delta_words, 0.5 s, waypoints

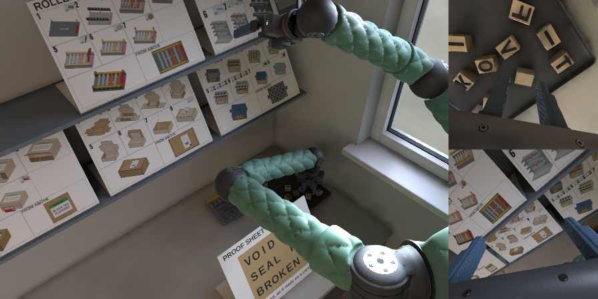R 58 498 981, -61 51 60, 79 46 41, 110. L 312 1388 1232, 0 100 0, 96 0 -27, 36. Base. Camera 1442, -3 67 74, 100 5 0

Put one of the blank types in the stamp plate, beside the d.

R right 0 L right 2 down 27 near 1 tipaway 0 close 36 B500500500
